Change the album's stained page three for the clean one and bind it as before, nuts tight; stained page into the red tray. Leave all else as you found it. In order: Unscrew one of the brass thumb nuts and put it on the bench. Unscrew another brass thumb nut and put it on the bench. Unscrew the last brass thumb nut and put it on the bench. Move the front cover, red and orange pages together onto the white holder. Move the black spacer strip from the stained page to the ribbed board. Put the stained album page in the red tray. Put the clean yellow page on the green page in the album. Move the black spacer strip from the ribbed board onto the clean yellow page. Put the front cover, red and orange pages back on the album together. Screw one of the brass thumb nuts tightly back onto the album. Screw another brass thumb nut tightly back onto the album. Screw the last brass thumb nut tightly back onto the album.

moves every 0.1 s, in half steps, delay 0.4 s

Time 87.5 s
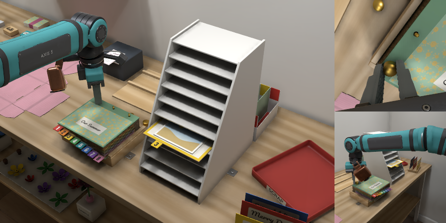C538 R445700519500600500531500405020

R498498499500640500500
R499496497500650500500
R499496497500652500500
R499496497500652500500
R501498498500652500500
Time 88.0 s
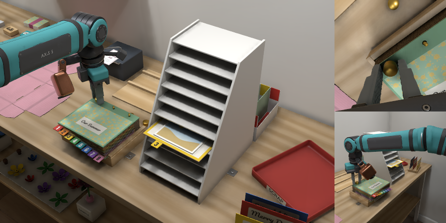C538 R445700519500600500540500408026

R501498498500652500500
R499498497500652500500
R499496497501652498500
R498496499501652498500
R498496499501652498500
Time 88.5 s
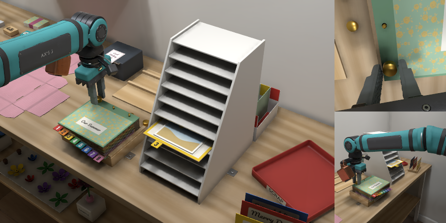C538 R445700519500600500433500426026

R498498499500652500500
R499498497500652500500
R499498497501652498500
R499498497501652498500
R498498499501652498500
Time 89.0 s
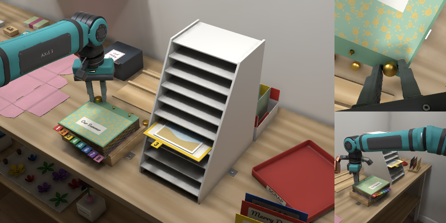C538 R445700519500600500402500521026

R498498499501652498500
R498498499500652500500
R498496499500652500500
R499496497500652500500
R501496498500652500500
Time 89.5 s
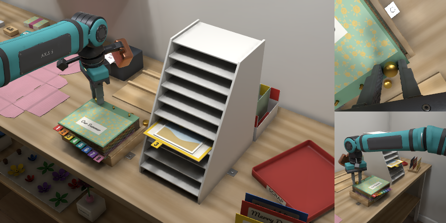C538 R445700519500600500469500595026

R501498498500652500500
R500498500500652500500
R498498499498644499500
R498498499498604499500
R498498499500560500500
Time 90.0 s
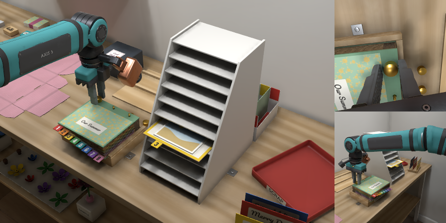C538 R445700519500600501559500581026

hold
hold
hold
hold
R499496497500452500474
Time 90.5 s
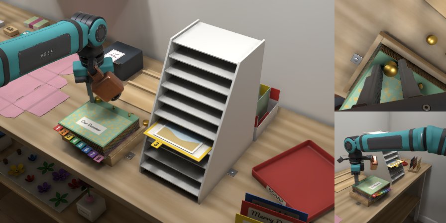C538 R445700519500600500598500517026

R499496497500406500500
R499496497500366500500
R499496497500352500500
R499496497500350500500
R499496497500348500500
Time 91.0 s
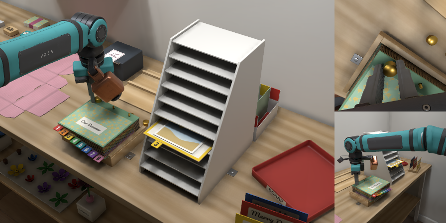C538 R445700519500600500594500534020

R499496497500348500500
R499496497500348500500
R499496497500348500500
R498496499500348500500
R498496499500348500500
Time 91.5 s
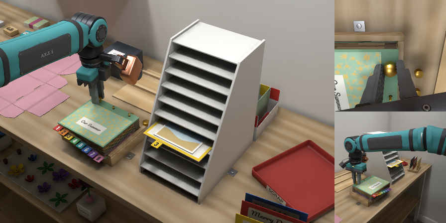C538 R445700519500600500530500595020

R498496499500348500500
R499496497500348500500
R501496498500348500500
R501496498500348500500
R501496498500348500500
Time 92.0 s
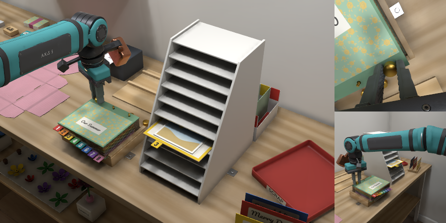C538 R445700519500600500433500574020

R499496497500348500500
R498496499500348500500
R498496499500348500500
R498496499500348500500
R498496499500348500500
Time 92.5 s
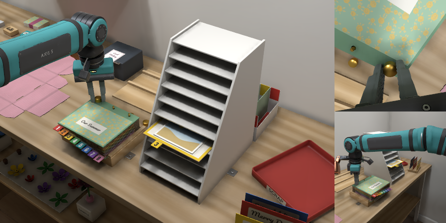C538 R445700519500600500402500479020

R499496497500348500500
R499496497500348500500
R501496498500348500500
R501496498500348500500
R500496500500364500500
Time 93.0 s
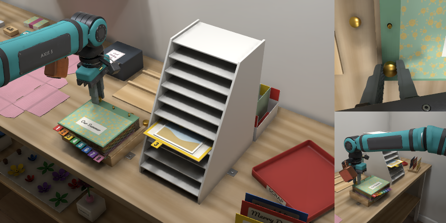C538 R445700519500600500469500405020

R498496499500440500500
R498496499500532500510
R498496499500606500506
R498496499500640500500
R499498497500650500500
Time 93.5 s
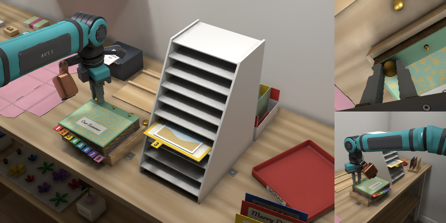C538 R445700519500600500564500423020

R499498497500652500500
R499498497500652500500
R499498497500652500500
R499498497502652501500
R499498497502652501500
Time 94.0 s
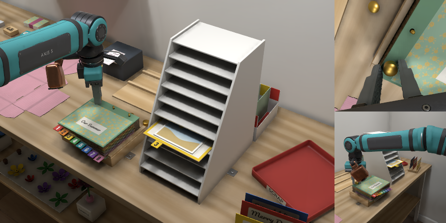C538 R445700519500600500500500400026

R499498497501652498500
R498498499500652500500
R500498500500652500500
R500496500501652498500
R499496497501652498500
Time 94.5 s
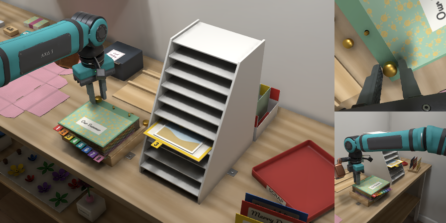C538 R445700519500600500413500450026

R498496499501652498500
R498498499500652500500
R498498499500652500500
R499498497500652500500
R499498497501652498500
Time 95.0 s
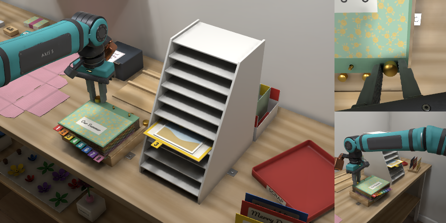C538 R445700519500600500419500559026

R499496497501652498500
R498498499500652500500
R498498499500652500500
R498498499500652500500
R500498500498652499500
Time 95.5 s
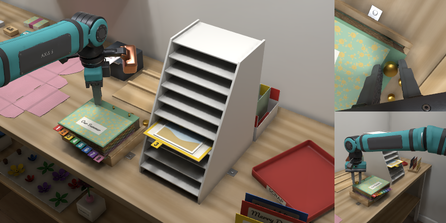C538 R445700519500600501510499599026

R500496500500644500500
R501496498499606502500
R499496497
hold
R498498499
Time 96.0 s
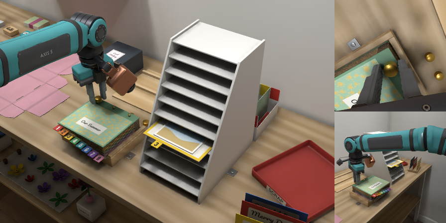C538 R445700519501600500591499541026

hold
hold
R499498497500454500474
R499498497500408500500
R499498497500366500500
R499498497501352498500
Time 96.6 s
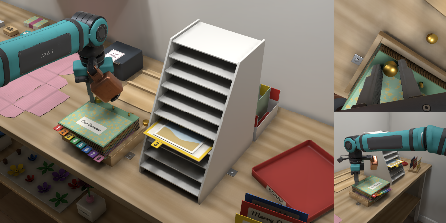C538 R445700519500600500599500517026

R499498497501348498500
R499498497500348500500
R499498497500348500500
R498498499500348500500
R498498499500348500500
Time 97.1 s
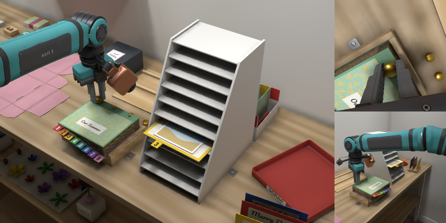C538 R445700519500600500566500575019

R498498499500348500500
R500498500500348500500
R501498498500348500500
R501498498500348500500
R501498498500348500500
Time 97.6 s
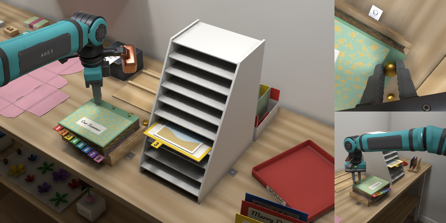C538 R445700519500600500478500598019

R498498499499348502500
R498498499499348502500
R498498499499348502500
R498498499499348502500
R498498499499348502500
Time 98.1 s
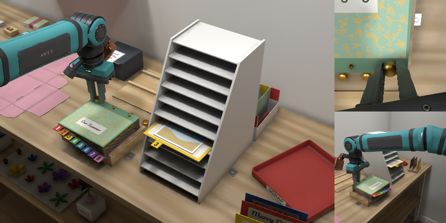C538 R445700519501600500402501520019

R498498499499348502500
R498498499499348502500
R498498499499348502500
R499498497500348500500
R499498497500348500500
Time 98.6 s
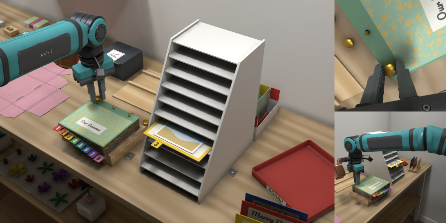C538 R445700519501600500426501433019

R499498497500348500500
R498498499498364499500
R498498499500442500500
R498498499500532500510
R498498499500606500507
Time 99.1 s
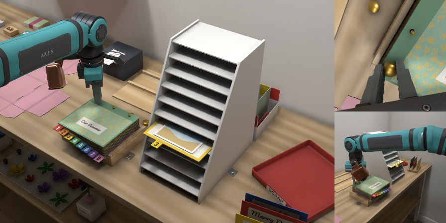C538 R445699519500600501521501402019

R499498497500640500500
R499496497500650500500
R499496497500652500500
R501496498500652500500
R500498500500652500500
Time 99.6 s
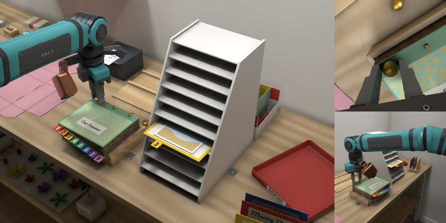C538 R445700519500600500540500408026

R501498498500652500500
R499498497500652500500
R499496497500652500500
R498496499501652498500
R498496499501652498500
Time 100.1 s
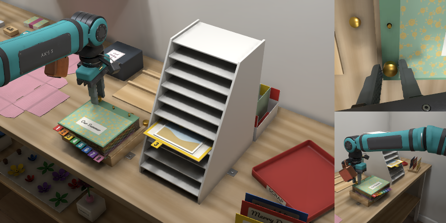C538 R445700519500600500441500419026

R498498499501652498500
R499498497501652498500
R499498497500652500500
R499498497500652500500
R498498499500652500500
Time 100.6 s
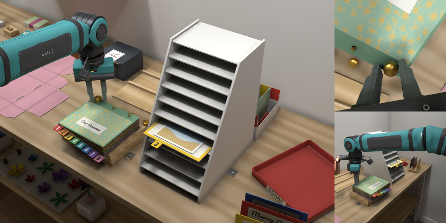C538 R445699519500600500400500500026

R498498499501652498500
R498496499501652498500
R498496499501652498500
R499496497500652500500
R499498497500652500500
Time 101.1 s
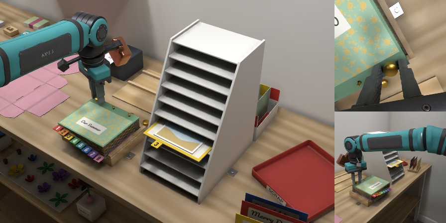C538 R445700519500600500450500587026

R499498497500652500500
R498498499500650500500
R500498500500644500500
R500498500499604502500
R500498500499560502500
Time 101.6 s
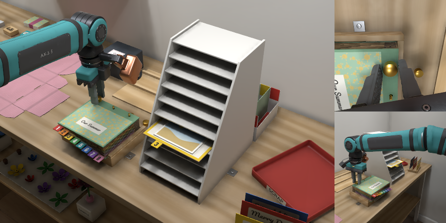C538 R445699519500600501550499587026

hold
hold
R499496497
hold
hold
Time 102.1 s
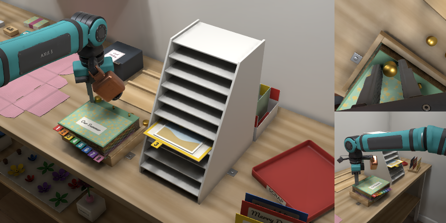C538 R445700519500600500598500519026

R499498497500454500474
R498498499500408500500
R498498499500366500500
R498498499501352498500
R498498499501348498500
R498498499500348500500
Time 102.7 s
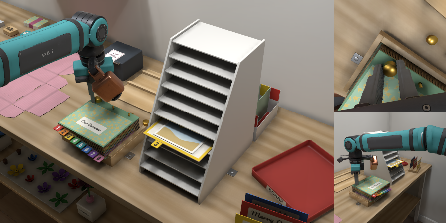C538 R445699519500600500594500534020

R498498499500348500500
R498498499500348500500
R499498497502348501500
R499498497502348501500
R499498497502348501500
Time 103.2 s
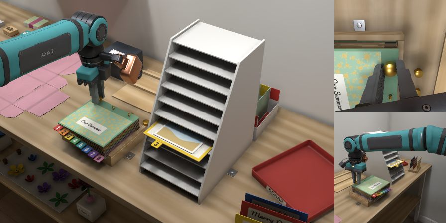C538 R445699519500600500530500595020

R499498497500348500500
R498498499500348500500
R498498499500348500500
R498498499499348502500
R499498497499348502500
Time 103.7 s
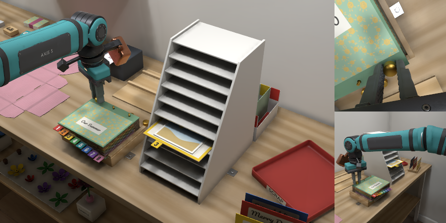C538 R445699519500600500432500574020

R499498497499348502500
R499498497500348500500
R499498497500348500500
R499498497500348500500
R499498497499348502500
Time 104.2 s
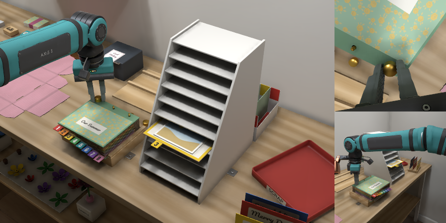C538 R445699519500600500405501468020

R499498497498348499500
R498498499498348499500
R498498499498348499500
R498498499500348500500
R499498497500364500500
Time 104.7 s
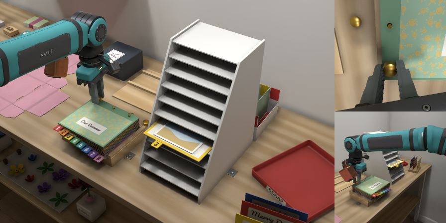C538 R445699519500600501470501405020

R499498497500442500500
R499498497498532499510
R499498497498606499506
R498498499500640500500
R500498500500650500500
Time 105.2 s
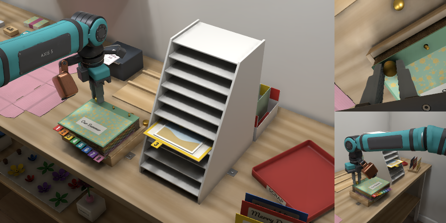C538 R445699519500600501564501424020

R500496500500652500500
R501496498500652500500
R499496497500652500500
R499498497503652499500
R499498497503652499500
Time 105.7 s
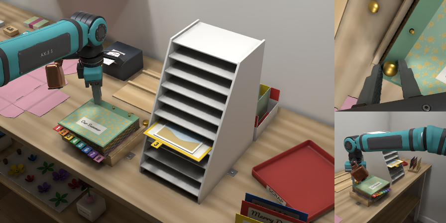C538 R445699519500600500500500400026

R499498497501652498500
R498496499500652500500
R498498499500652500500
R498498499500652500500
R499498497501652498500
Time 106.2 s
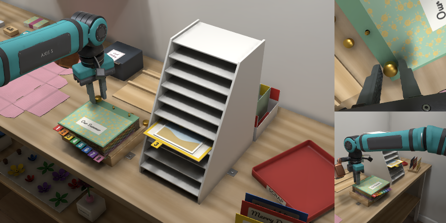C538 R445699519500600500413500450026

R499496497501652498500
R499496497501652498500
R498496499501652498500
R498498499500652500500
R498498499500652500500
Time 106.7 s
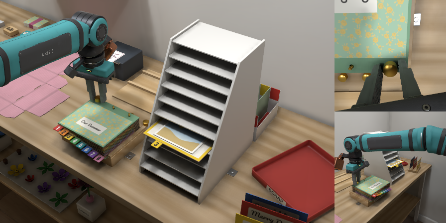C538 R445699519500600500419500559026

R498498499500652500500
R501498498500652500500
R499498497500652500500
R501498498500652500500
R498496499498652499500
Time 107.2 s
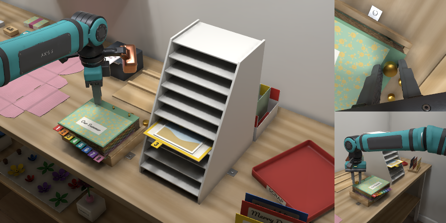C538 R445699519500600500500500600026

R498496499498644499500
R498498499498604499500
R498498499500560500500
hold
hold
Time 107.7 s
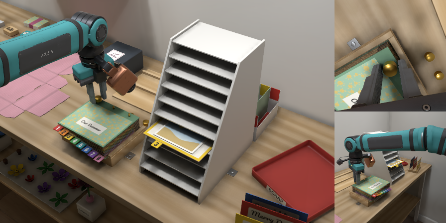C538 R445699519500600500586500550026

hold
hold
R499498497500452500474
R499498497500406500500
R499496497500366500500
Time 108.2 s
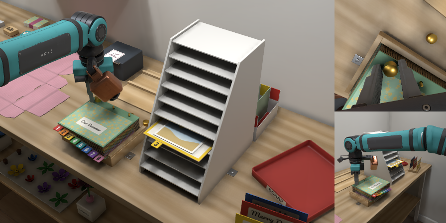C538 R445699519500600500599500516026

R499496497500352500500
R501496498500350500500
R501498498500348500500
R501498498500348500500
R499498497500348500500
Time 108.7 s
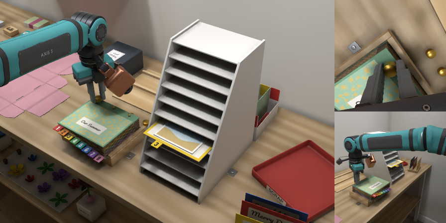C538 R445699519500600500574500568020

R499496497500348500500
R498498499500348500500
R498498499500348500500
R498496499500348500500
R498496499500348500500
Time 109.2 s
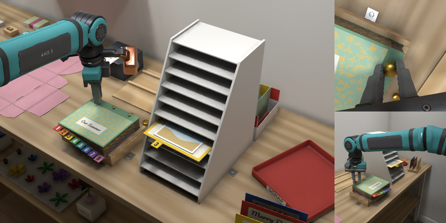C538 R445699519500600500489500599020

R499498497500348500500
R499498497500348500500
R499496497500348500500
R499498497500348500500
R498498499500348500500
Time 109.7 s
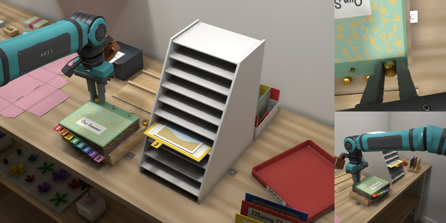C538 R445699519501600500405500530020

R498498499500348500500
R498498499498348499500
R498498499498348499500
R499498497498348499500
R499498497500348500500
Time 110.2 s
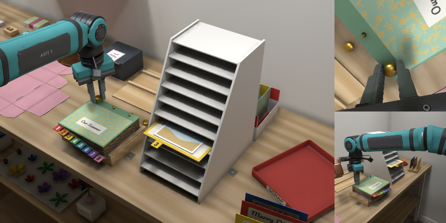C538 R445699519500600501419501441020

R499498497499348502500
R499498497500348500500
R501498498498364499500
R499498497498440499500
R499498497498532499510
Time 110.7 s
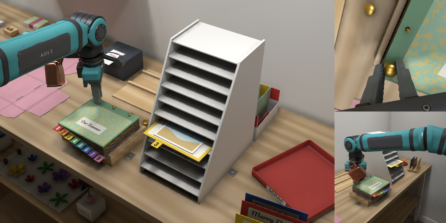C538 R445699519500600501521501402020

R499498497500606500506
R498498499500640500500
R500496500500650500500
R500496500500652500500
R501496498500652500500
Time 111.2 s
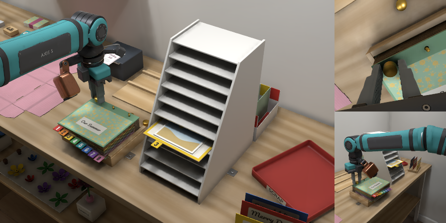C538 R445699519500600500557500418030

R499498497500652500500
R499498497500652500500
R498498499501652498500
R498496499501652498500
R498496499501652498500
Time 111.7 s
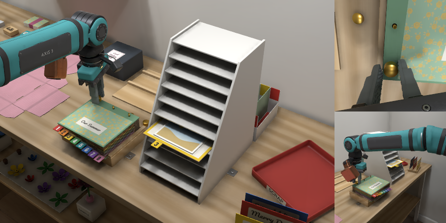C538 R445699519500600500450500413026

R499496497500652500500
R499498497500652500500
R499498497500652500500
R498498499501652498500
R498496499501652498500
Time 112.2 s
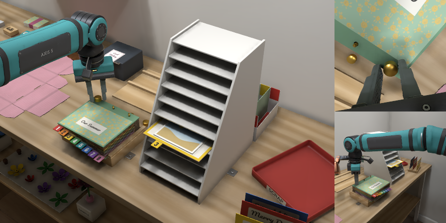C538 R445699519500600500401500490026

R498496499501652498500
R499498497501652498500
R499498497500652500500
R499498497500652500500
R500498500500652500500
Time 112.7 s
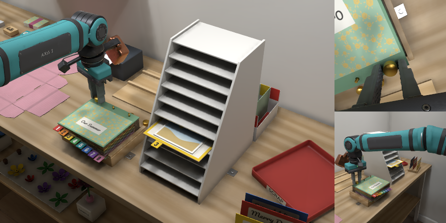C538 R445699519500600500441500581026

R500498500498652499500
R500498500498652499500
R498496499500652500500
R499496497500652500500
R499496497500652500500
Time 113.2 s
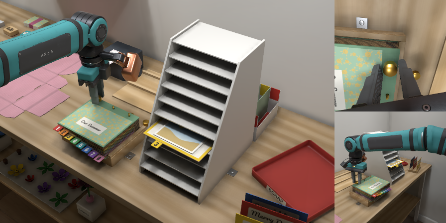C538 R445699519500600501541500591026

R499498497500644500500
R498498499500604500500
R498498499500560500500
hold
hold
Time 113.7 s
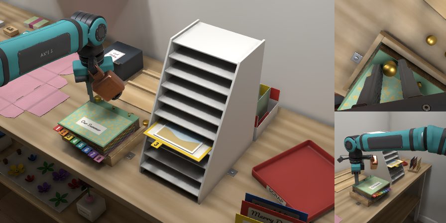C538 R445699519500600500599500511026

hold
hold
R499498497500452500474
R499498497500406500500
R499496497500366500500
R499496497500352500500
